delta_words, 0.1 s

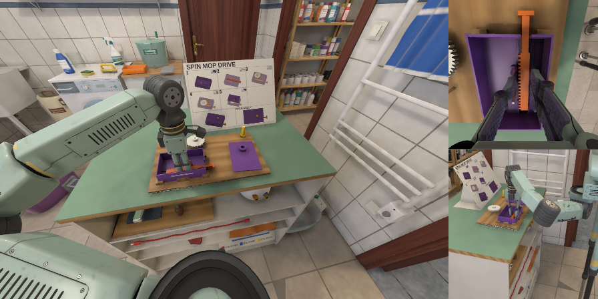R -136 381 336, 0 100 -1, 20 -1 -98, 24. Camera 424, 0 68 74, 100 0 0

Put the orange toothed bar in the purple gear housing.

R up 32 away 1 tipaway 1 ccw 3 tipright 1
